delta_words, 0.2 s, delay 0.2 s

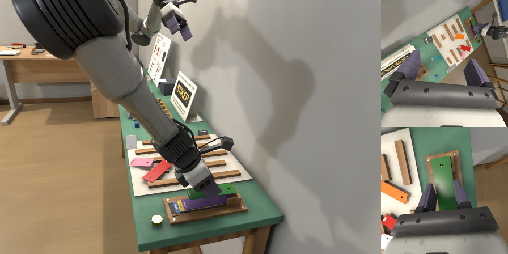R 75 414 533, 57 80 17, 29 0 -96, 39. L -29 94 1048, 45 74 -50, -44 -30 -84, 94. Base. Camera 465, 3 42 91, 100 -6 0

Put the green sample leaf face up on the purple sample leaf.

R left 1 down 7 tipleft 1 close 10 L right 0
